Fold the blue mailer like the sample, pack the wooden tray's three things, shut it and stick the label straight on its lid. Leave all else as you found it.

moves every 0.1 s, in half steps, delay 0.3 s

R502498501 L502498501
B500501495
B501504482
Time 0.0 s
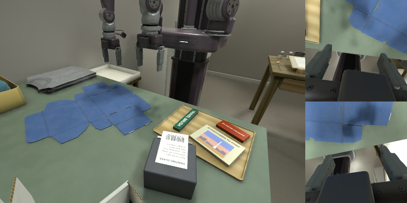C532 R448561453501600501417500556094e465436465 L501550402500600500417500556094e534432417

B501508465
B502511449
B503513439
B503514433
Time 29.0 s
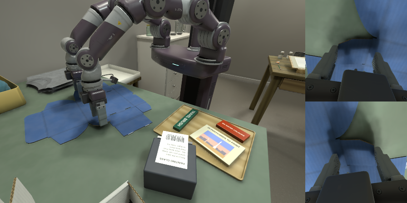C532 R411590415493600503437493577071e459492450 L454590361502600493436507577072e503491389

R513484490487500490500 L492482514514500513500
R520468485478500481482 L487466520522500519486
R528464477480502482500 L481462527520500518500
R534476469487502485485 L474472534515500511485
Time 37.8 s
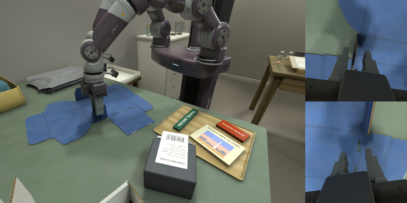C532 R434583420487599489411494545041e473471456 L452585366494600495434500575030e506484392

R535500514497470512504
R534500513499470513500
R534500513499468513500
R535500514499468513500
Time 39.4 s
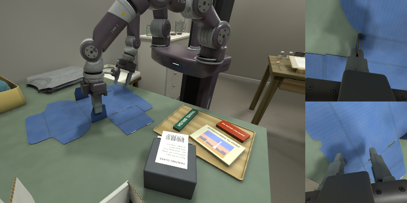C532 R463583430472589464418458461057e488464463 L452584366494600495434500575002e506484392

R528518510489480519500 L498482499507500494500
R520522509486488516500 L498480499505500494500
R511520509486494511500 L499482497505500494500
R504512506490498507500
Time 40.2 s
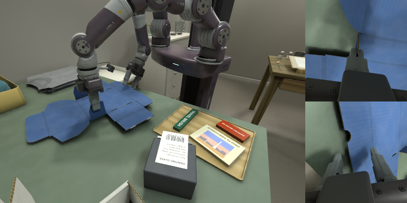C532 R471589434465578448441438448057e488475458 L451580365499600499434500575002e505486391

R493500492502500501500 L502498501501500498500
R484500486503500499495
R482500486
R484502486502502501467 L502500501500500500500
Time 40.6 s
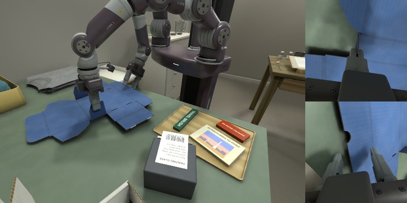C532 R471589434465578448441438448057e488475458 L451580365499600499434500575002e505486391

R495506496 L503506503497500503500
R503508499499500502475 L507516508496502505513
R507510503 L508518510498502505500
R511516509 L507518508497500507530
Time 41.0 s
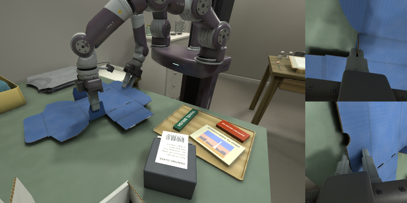C532 R468590432465579450440440447022e486475458 L451580364498600498434501575002e505486391

R509516509498500499500 L512514512
L520506520499500502531
R506508505513502486500 L531514544503500499500
R505502504527504475500 L539524566503500497520
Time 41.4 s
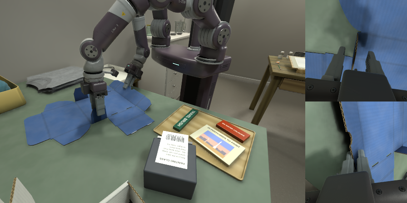C532 R468590431462576447443436449010e487477457 L452585366494600494434500575045e506485392

R502498501534504469500 L540534573503500497500
R500494500535506470500 L532538565503502497500
R498494499536506472500 L519534541
R498496499534504473513 L508528517501500498500
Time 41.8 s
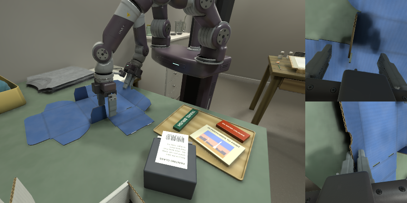C532 R468589431467582454438444445011e487474457 L459589376494600495434500575094e507482396

R495496498527502479500 L501520503
R484486486517502486500 L502520501
R475476473513502490500 L504522500
R462472463512502492500
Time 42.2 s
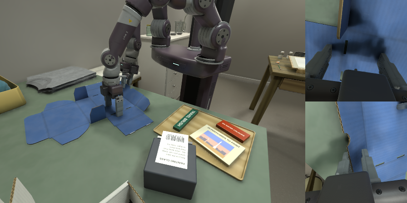C532 R467588431481595475429469437024e488465458 L462595384495600496434500575094e506483400

R457478459512500492500
R456488461510500493500
R458500461503500497503
R460510462499500502500
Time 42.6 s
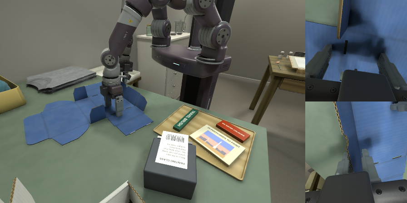C532 R462583426488598485426481435024e486463458 L462595384495600496433500575094e506483400

R463520466496500505500
R467526470492500507500
R474532475492500507500
R481532483494500504500
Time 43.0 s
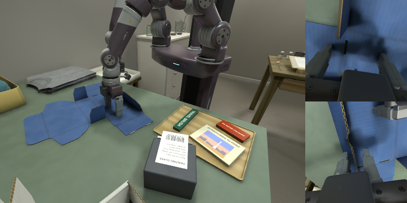C532 R454584419490599488426485435028e482466454 L462595383496600496433500575094e506483400

R486528487495500502497
L504522502
hold
hold
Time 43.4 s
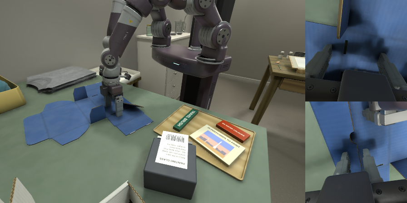C532 R450588416487598485426481435027e478472451 L462595383495600496433500575094e506484400

hold
hold
hold
hold
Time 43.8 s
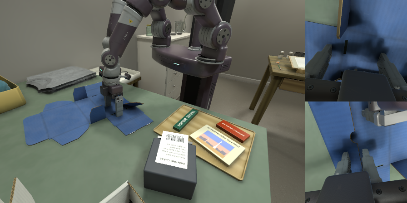C532 R450588415487598485426481436026e478472451 L462595383495600496433500574094e506484400

hold
R494512493
hold
L504522502501502498500
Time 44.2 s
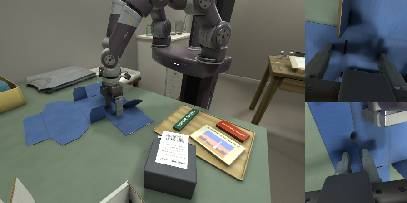C532 R449589415487598485426480436026e478472451 L462595383495600496433500574094e506484400

hold
hold
hold
hold
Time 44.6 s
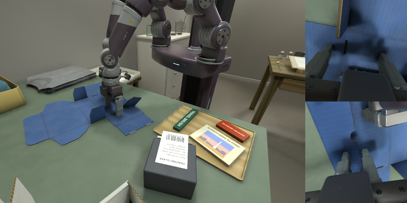C532 R449590415487598485426480436026e478473451 L462595383495600496433500574094e506484400

hold
hold
hold
hold
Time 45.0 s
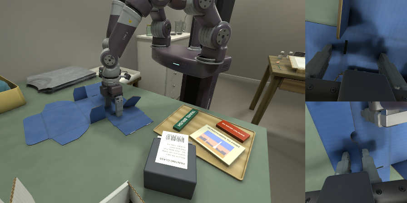C532 R449590415487598485426480436026e478473450 L462595383496600496433500574094e506484400

R492508490
R489510486499498502500
hold
R492508488
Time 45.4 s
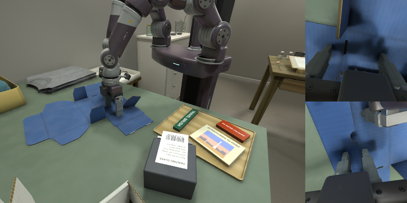C532 R449590415487598485426480436026e478473450 L462595383496600496433500574094e506484400

hold
R495504491
R503484497498500499500
R513464506502500496506
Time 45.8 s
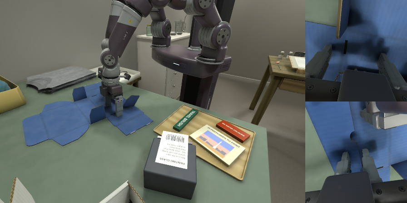C532 R448590414487598486426481435027e477474450 L462595383495600496433500574094e506484400

R523456517505500494500
R531456525508500493503 L504520500
R534456531508500493500 L503512499
R536460536508500493505 L504502500
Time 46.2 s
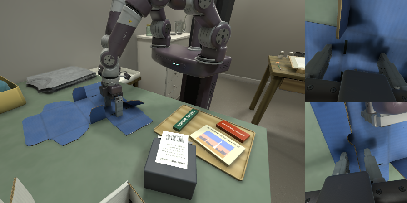C532 R451584416490599488426484435033e480468452 L462595383496600497433500574094e506484400

R525474551507498494500 L525488518502502496500
R515488568505498498505 L550478540504502495500
R510494590504498500500 L567486561507502494500
R508498604504498500500 L572508565509502491500
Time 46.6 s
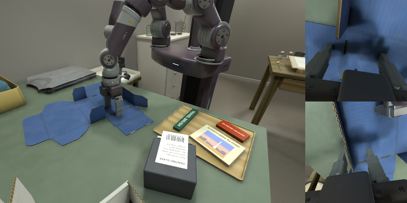C532 R457577424494600493426491434041e485461458 L464594385497600498433500574094e507482400

R507508606505500498500 L549520542505500494500
R507520591505504498500 L518522514497500501500
R506538555 L503518499489500510500
R500552524503502499503 L503518499484500517500
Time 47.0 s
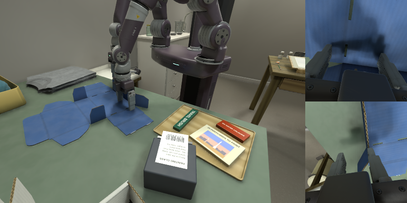C532 R459576441495600495426493433046e485457466 L476594395502600502434500575094e510477404

R480546511 L504520502488500512500
R457532507502500501500 L504522502
R441514495
R439504484
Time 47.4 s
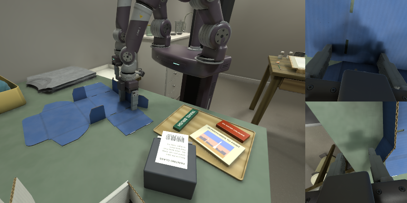C532 R459584452496600497425495434049e480460468 L476594396492599493433500575094e512476407

R451500473
R464504464
R476504452
R489504442
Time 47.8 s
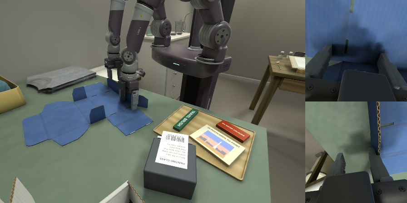C532 R447586449495600497425494434048e472465467 L476594396492599493433500575094e512476407

R506506442
R522506446500500500493
R533506456499500497500
R542502466499500497479
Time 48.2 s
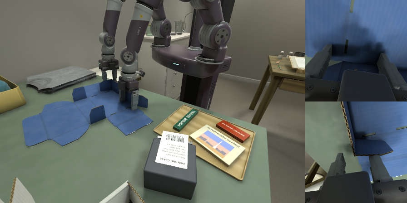C532 R445586438495600497425494434048e473468461 L476594396493600493433500574094e512476407

R537498481
R527498494500500500488
R515498500 L504522502500502500500
R506498501
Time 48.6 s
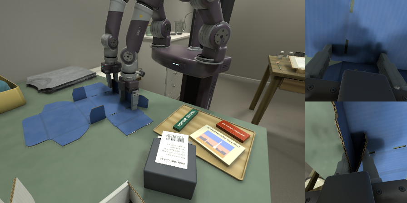C532 R451587432496600497425495434026e476468457 L476594396492599493433500574094e512475407

hold
hold
R503498499498500499493
hold
hold
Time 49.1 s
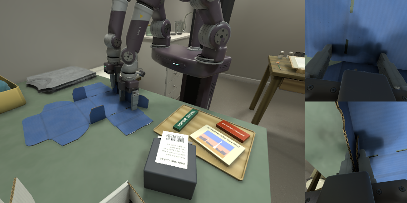C532 R454587431495600497425494434015e478467457 L476594396492599493433500574094e512475407

hold
R502498501501498498500
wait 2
R496488500501498498518
R490474498501498498526
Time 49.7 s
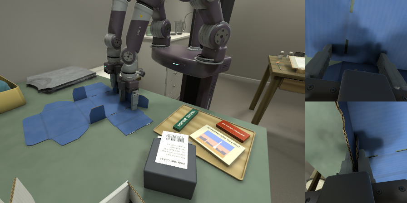C532 R454587431495600496425494434013e478467457 L476594396492599493433500575094e512475407

R486448496
R488434492500500500497 L503520499
R492446468500514500500 L501510498502500496500
R493470442501526498503 L498500495504498495500
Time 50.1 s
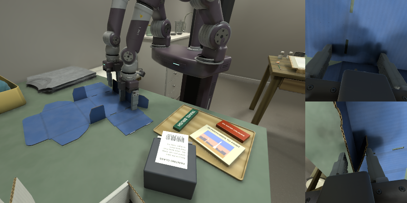C532 R452581431496600496425494434039e479464459 L476594396492599493434500575094e512475407

R493496438501530498500 L481486478
R492514448498528499511 L462474457500500500481
R494526460498528499500 L447474437
R495534467498532499513 L437482419498500499472
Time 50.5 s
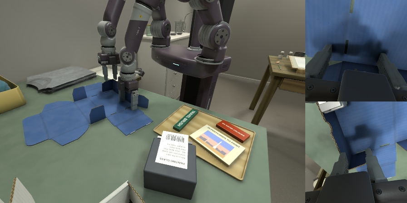C532 R450574423496600497418495444039e482461459 L475594395495600496433500574094e512476407

R496540479498534499500 L433490409
R495544491498534499512 L432494408500500500482
R498548499499534497500 L430498412
R498546499499534497507 L430504421499500502490
